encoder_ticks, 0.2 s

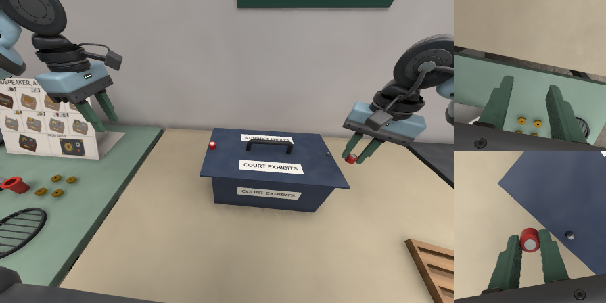R joints 132 52 -89 101 -79 101 -97, 503 -282 1037, -1 0 -100, 55 84 0, 21. L joints 141 56 -90 95 105 -107 130, 498 344 1101, 0 0 -100, -100 1 0, 38. Torso joints 396. Base. Head 6 43. Camera 200 8 1305, 73 7 -68, 10 -100 0
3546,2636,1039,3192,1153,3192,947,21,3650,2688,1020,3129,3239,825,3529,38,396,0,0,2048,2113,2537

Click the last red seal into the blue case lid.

3543,2571,1042,3117,1139,3195,935,9,3650,2688,1021,3129,3240,825,3530,38,396,0,0,2048,2112,2537
